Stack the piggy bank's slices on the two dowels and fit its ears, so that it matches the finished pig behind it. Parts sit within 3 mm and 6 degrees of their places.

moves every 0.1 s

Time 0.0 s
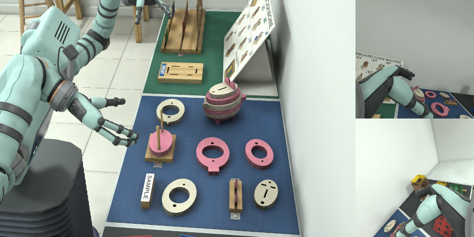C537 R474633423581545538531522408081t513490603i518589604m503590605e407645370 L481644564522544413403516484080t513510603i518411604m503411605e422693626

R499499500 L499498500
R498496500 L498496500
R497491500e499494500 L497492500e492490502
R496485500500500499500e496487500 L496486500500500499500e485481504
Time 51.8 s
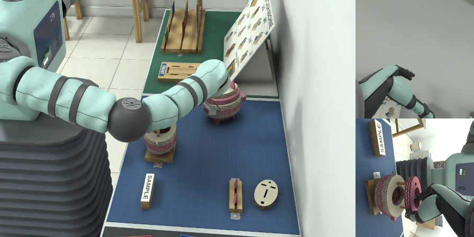C537 R494683497491582557401499484007t513526605i513552606m506537559e474635425 L516589571522544413403517484080t513510603i518411604m503411605e430615637

hold
hold
R499500499499501500500
R499501499499502500500
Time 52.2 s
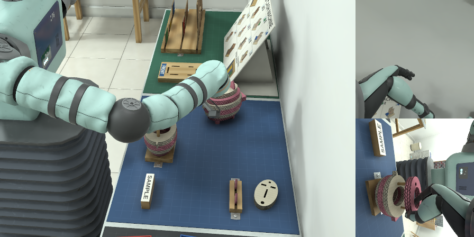C537 R494684497491582556401499485007t513526605i513552606m506537559e474635425 L516589571522544413403517484080t513510603i518411604m503411605e430615637

R499502499499503500500
R499502499498503500500
R499502499
R499503499
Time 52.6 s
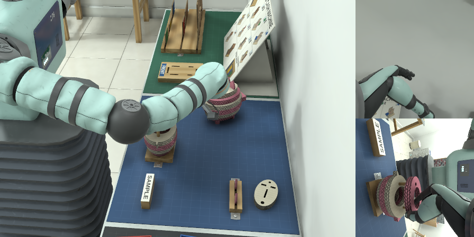C537 R494685497492583555401499488007t513526605i513552606m506537559e474636425 L516589571522544413403517484080t513510603i518411604m503411605e430615637

R498503499
R498502499
hold
R499499499
hold
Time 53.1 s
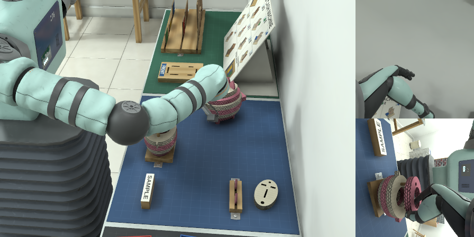C537 R494686497492583555401499488007t513526605i513552606m506537559e473637425 L516589571522544413403517484080t513510603i518411604m503411605e430615637

hold
R499506499
R499513499
R499516499
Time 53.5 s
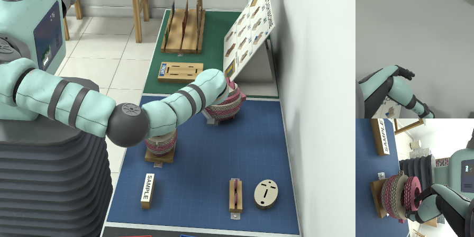C537 R494691497492583555401499488007t513526605i513552606m506537559e473639426 L516589571522544413403517484080t513510603i518411604m503411605e430615637

R499515499
R499508499
R499501499
hold
Rt501503499
Ri500498499
R499499499t500501500i500499500
Rt500499500i500501500
Rt500498500i500501500
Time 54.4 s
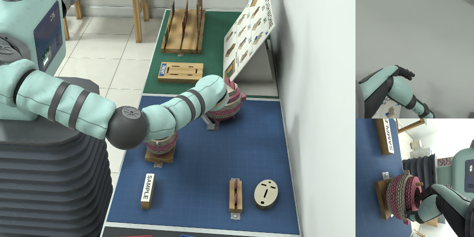C537 R494694497492583555401499488008t513525605i513553606m506537559e472642427 L516589571522544413403517484080t513510603i518411604m503411605e430615637

R499497499t500498500i500502500
R499489499t500497500i500503500
R499482499500501500500t500494500i500505500m500500501
R501482496499506500500t500490500i500510500m500500502
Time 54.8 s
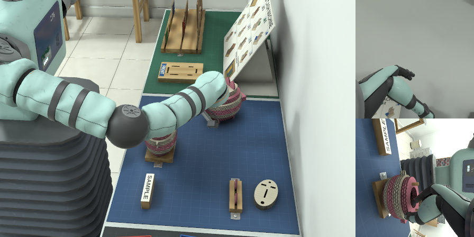C537 R494690497493583555401499489013t512522605i513556606m506537559e473640425 L516589571522544413403517484080t513510603i518411604m503411605e430615637

R505486493497512500500t500487500i500514500e499489487
R507491492496516500500t500484500i500516500m500500502e498491486
R507494492496518501500t500483500i500517500e497495486
R508495492496518501500t500487499
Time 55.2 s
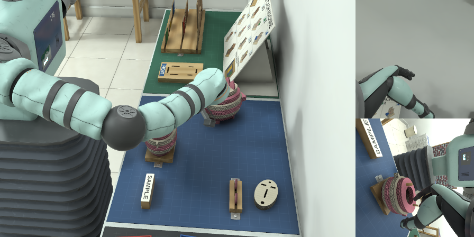C537 R497687494503586551400499508035t512507605i513572606m506537561e472636419 L516589571522544413403517484080t513510603i518411604m503411605e430615637

R508495492496518501500i500507499
R508496492496518501500
R508497492495518501500
R508497492495517502500
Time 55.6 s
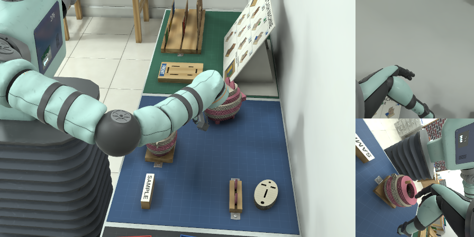C537 R502685490516590541408499538050t512497604i513582605m506537562e470634413 L516589571522544413403517484080t513510603i518411604m503411605e430615637

R508497492496517502500
R508497492497518502500
R508498492497518502500
R508498492496518503500e498492494
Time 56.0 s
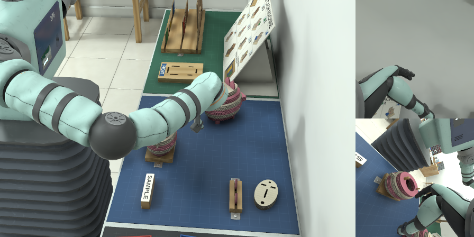C537 R507685487522593530422499562050t512497604i513582605m506537562e468632409 L516589571522544413403517484080t513510603i518411604m503411605e430615637

R509498492496518503500e499491495
R508498492497517503500e499492495
R508498492498517504500
R509498492498518504500
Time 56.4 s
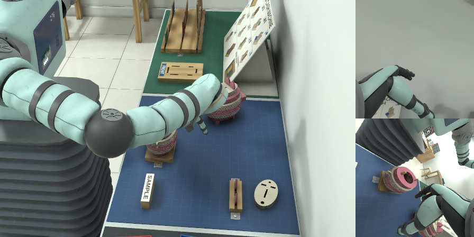C537 R511685483524595519441498581050t512497604i513582605m506537562e467629406 L516589571522544413403517484080t513510603i518411604m503411605e430615637

R509498492497518504500
R509498492498518504500
R509499492498518504500
R509499492498518504500
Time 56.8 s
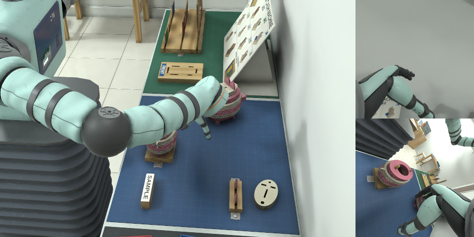C537 R516685480521597509466499594050t512497604i513582605m506537562e467626405 L516589571522544413403517484080t513510603i518411604m503411605e430615637

R509499492499517504500
R509499491499517504500
R509499491499518504500
R509499492500518504500e501491500
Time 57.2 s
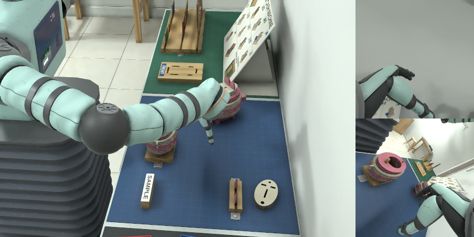C537 R520685476516599502493499600050t512497604i513582605m506537562e466623403 L516589571522544413403517484080t513510603i518411604m503411605e430615637

R510499492500518504500
R510500491500518505500
R509500491501518505500
R509500491501518504500
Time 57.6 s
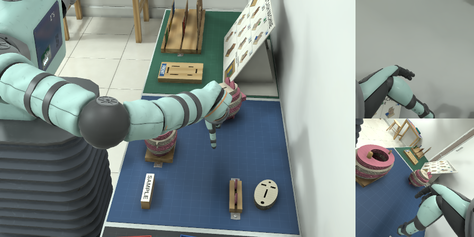C537 R525686473508600499521499598050t512497604i513582605m506537562e466620403 L516589571522544413403517484080t513510603i518411604m503411605e430615637

R509499491501517504500
R509500491502517504500
R509500492502518504500
R509500492502518504500e502492503
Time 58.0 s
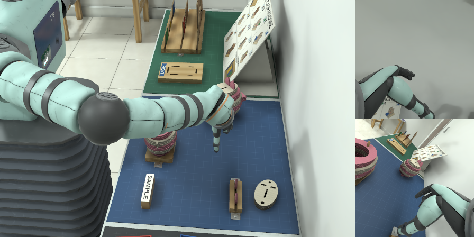C537 R529686469501600500547499589050t512497604i513582605m506537562e467617403 L516589571522544413403517484080t513510603i518411604m503411605e430615637

R509500491503518504500e502492503
R509501490503518503500e502492503
R509501491503517503500
R509501491503517503500
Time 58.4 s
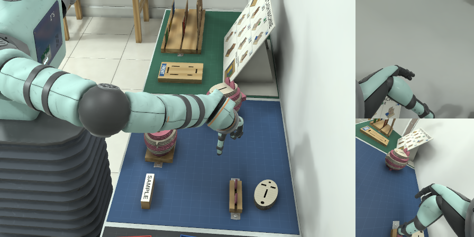C537 R533687466496600505569499573050t512497604i513582605m506537562e467613405 L516589571522544413403517484080t513510603i518411604m503411605e430615637

R509502491503518503500
R509502491504518503500
R509501490504518503500
R509502490504518502500
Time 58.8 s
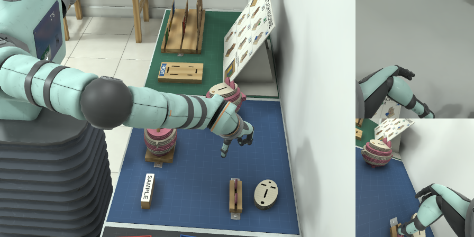C537 R538688462493599512586500551050t512497604i513582605m506537562e468610406 L516589571522544413403517484080t513510603i518411604m503411605e430615637

R509502491504518501500e506488512
R508502491504518502500e507488514
R508502491504518502500e507489515
R508503490504517501500e506493513
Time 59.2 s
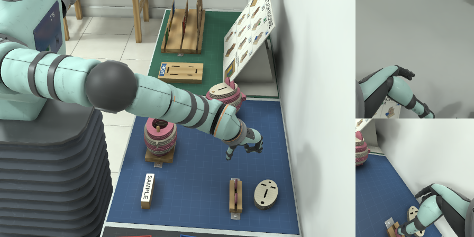C537 R542690458495598520597500525050t512497604i513582605m506537562e471605412 L516589571522544413403517484080t513510603i518411604m503411605e430615637

R508503491505517501500e503501506
R508504491505518500500e501510499
R508505490505519500500
R508504490505519499500
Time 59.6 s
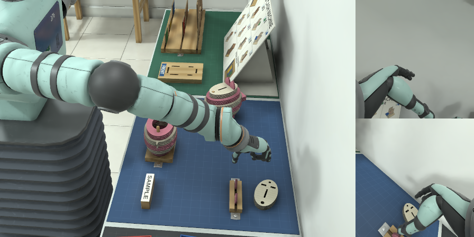C537 R546692455500596527600500502050t512497604i513582605m506537562e471608412 L516589571522544413403517484080t513510603i518411604m503411605e430615637

R508505491505518499500
R508507491505518499500
R508508491505518499500
R508509491505518498500
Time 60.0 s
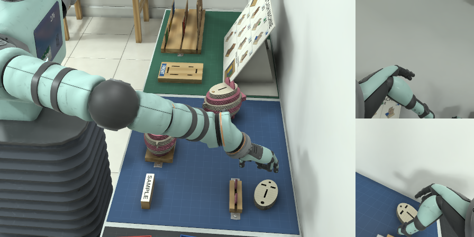C537 R551696451510594534596500472050t512497604i513582605m506537562e471615410 L516589571522544413403517484080t513510603i518411604m503411605e430615637

R507510491504518498500
R507513491504518498500
R506516493504516498500
R504518495503511498500
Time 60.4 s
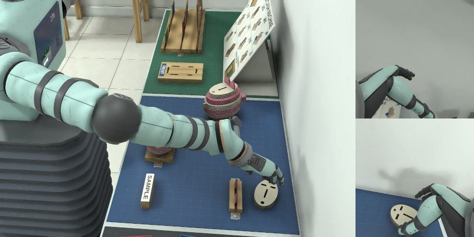C537 R555701448520591535586500450050t512497604i513582605m506537562e471624411 L516589571522544413403517484080t513510603i518411604m503411605e430615637

R502516497501507498500e502515510
R500509498
R499502498
hold
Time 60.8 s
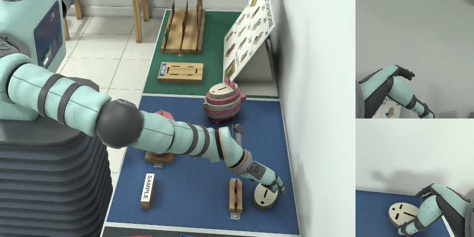C537 R556707447525590535582500442050t512497604i513582605m506537562e471628413 L516589571522544413403517484080t513510603i518411604m503411605e430615637

hold
R499506500
R499514500
R499517500501500501500
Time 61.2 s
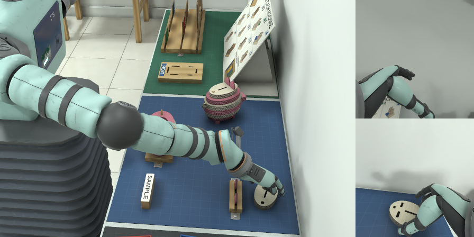C537 R556710447525590535582500442050t512497604i513582605m506537562e471631415 L516589571522544413403517484080t513510603i518411604m503411605e430615637

R499515499
R498508499
hold
hold
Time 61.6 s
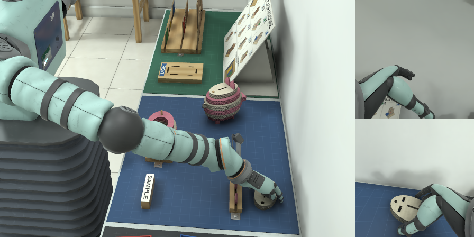C537 R556715447524590535582501442050t512497604i513582605m506537562e471635416 L516589571522544413403517484080t513510603i518411604m503411605e430615637

hold
R499499499t500505500i500496500
Rt500507500i500494500
Ri500494500
Rt500506500i500494500
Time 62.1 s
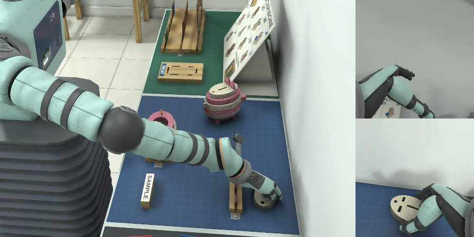C537 R556715447524590535582501442041t512503604i513576605m506537562e471635416 L516589571522544413403517484080t513510603i518411604m503411605e430615637

Rt500506500i500494500
Rt500506500i500494500
Rt500502500i500497500
Rt500504500i500495500m500500498
R499497500m500500497
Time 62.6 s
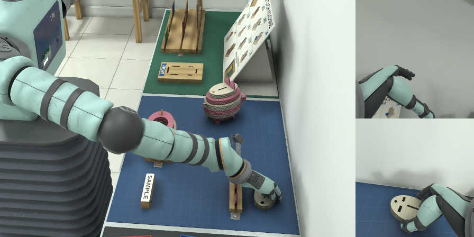C537 R556715447524590535582501442037t512506604i513573605m506537561e471635416 L516589571522544413403517484080t513510603i518411604m503411605e430615637

R498489500t501506500i501494500
R496479501m500500497
R491469504500499500500e499476487
R484461509500498500500e498470484
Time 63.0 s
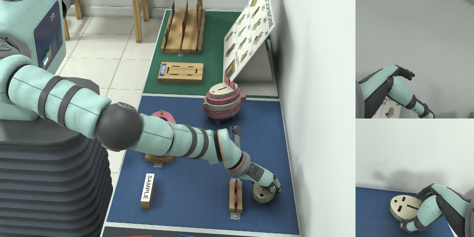C537 R555707448524590535582500443036t513506604i513573605m506537558e471628413 L516589571522544413403517484080t513510603i518411604m503411605e430615637

R475461515500497500500e494469482
R468464520500496500500
R463470524500495500500
R460475526501495501500
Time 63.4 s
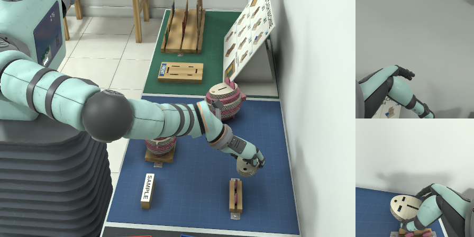C537 R542692457523590536585499447036t513506604i513573605m506537557e468617405 L516589571522544413403517484080t513510603i518411604m503411605e430615637

R459479527501495501500e496485494
R458483528500494501500e499487499
R457486529500494501500e500492501
R456489529501494501500e501496502
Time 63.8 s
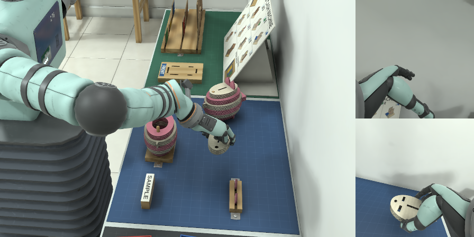C537 R526685467520590538588500453036t513506604i513573605m506537557e466612403 L516589571522544413403517484080t513510603i518411604m503411605e430615637

R456490529501494500500
R455493530500494500500e504512505
R455495530500494501500e503527504
R456496529500495501500e503535506
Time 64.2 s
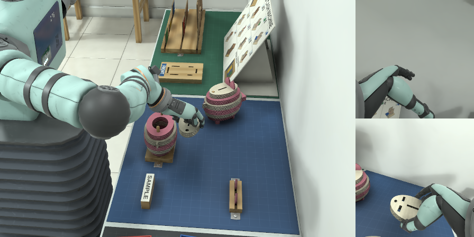C537 R507682481517590539592500461036t513506604i513573605m506537557e467617404 L516589571522544413403517484080t513510603i518411604m503411605e430615637

R458498528500495500500e502542509
R462500526501495500500e500545512
R470503519501496500500e498540511
R480504512e496531508
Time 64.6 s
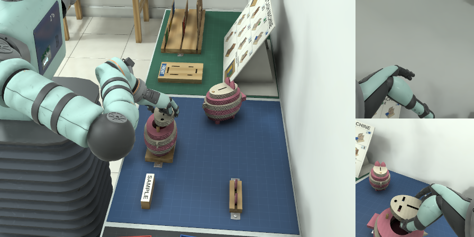C537 R489682493513590541595500469036t513506604i513573605m506537557e468634409 L516589571522544413403517484080t513510603i518411604m503411605e430615637

R489502506500499500500e497517505
hold
hold
hold
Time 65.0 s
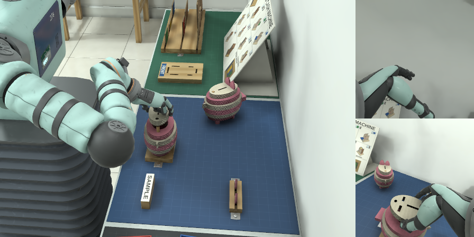C537 R486683495513590541595500469036t513506604i513573605m506537557e467639411 L516589571522544413403517484080t513510603i518411604m503411605e430615637

R499502499501499501500e497505498
R499506499e494511497
R499506498e494513498
R499505499e494512499
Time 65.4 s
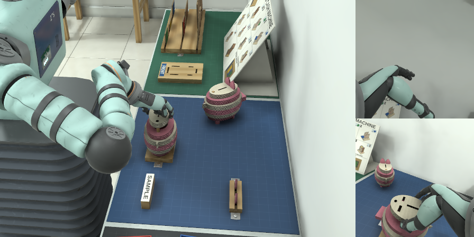C537 R486685495511590542595502470036t513506604i513573605m506537557e465642409 L516589571522544413403517484080t513510603i518411604m503411605e430615637

R499506499e494513499
R499507499e493513499
R499508500e493514500
R499507500e493512500
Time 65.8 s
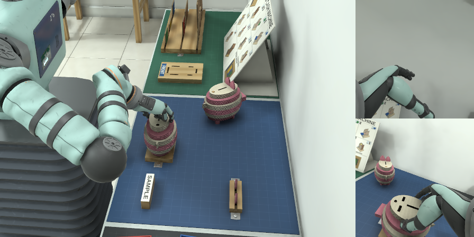C537 R486688495511590542595502470036t513506604i513573605m506537557e462648409 L516589571522544413403517484080t513510603i518411604m503411605e430615637

R498504499e495508499
hold
R499499499
hold
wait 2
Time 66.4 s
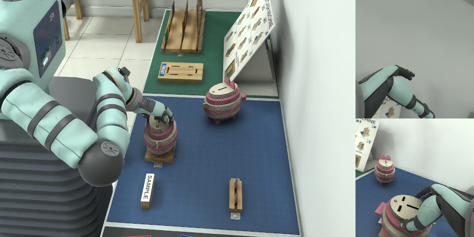C537 R486690495511590542595502470036t513506604i513573605m506537557e461650409 L516589571522544413403517484080t513510603i518411604m503411605e430615637

Rt500503500i500497500e498504499
Rt499500500i500499500e496507499
Rt500499500i500501500e495508500
R499497499t500498500i500502500e495508500
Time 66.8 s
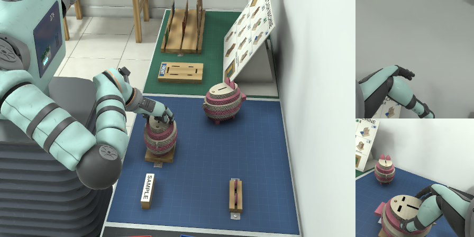C537 R486690495511590542595502470038t513505604i513573605m506537557e459653409 L516589571522544413403517484080t513510603i518411604m503411605e430615637

R499493499t500498500i500503500e497507501
R499488499t500497500i500503500e498505501
R499486500t500492500i500507500m500500502e499503502
R498486500t500493500m500500503e499503502
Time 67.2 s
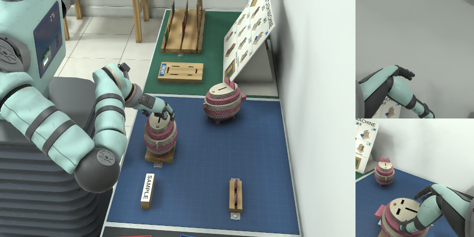C537 R486686495511590542595502470042t513503604i513577605m506537557e458655409 L516589571522544413403517484080t513510603i518411604m503411605e430615637

R498491499t500496500m500500504e499502501
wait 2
Rm500500501
hold
Rt500499500i500501500m499500504
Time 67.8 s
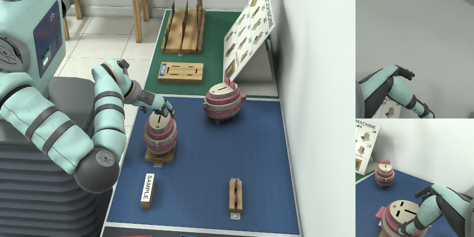C537 R486684495511590542595502470050t513497604i513582605m506537562e458656410 L516589571522544413403517484080t513510603i518411604m503411605e430615637

Rt500497500i502504500m499504519
Rt500494500i503506500m498523537
Rt500494499i504506499m498544537
Rt500496499m498544523
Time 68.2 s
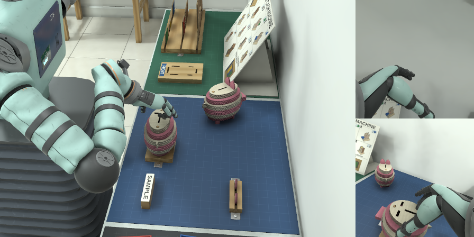C537 R486684495511590542595502470063t513492604i515587605m503547591e458656410 L516589571522544413403517484080t513510603i518411604m503411605e430615637

Rm501529508
Rm501516500
hold
R500498499t500505501i500496501m500500499
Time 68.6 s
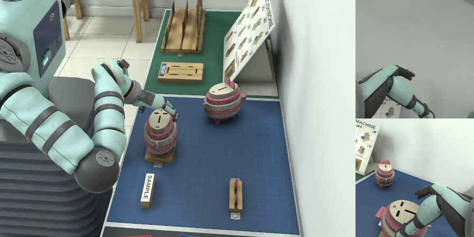C537 R486684495511590542595502470081t513490603i518589604m503587606e458656410 L516589571522544413403517484080t513510603i518411604m503411605e430615637

R503494497498499501500t500512501i500489501m500492499
R508490493495499501500t500516501i500484501m500488500
R517489488491498502500t500513500i500487500m500488500
R525490484486497504500t500512500i500488500m500487500
